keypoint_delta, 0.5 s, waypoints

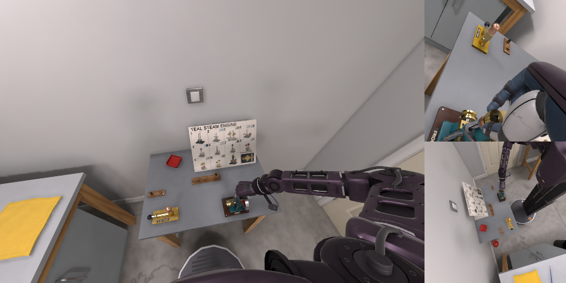R 128 639 228, 0 100 -1, -99 0 15, 3, tips 8 27 103, 14 50 104, 5 37 54, -8 34 49, -18 34 44. Base. Camera 829, 0 75 67, 100 0 0

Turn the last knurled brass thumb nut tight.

R500499503491500494507500510t509530486i506470484m500501499r499502498l500501499 B500500500
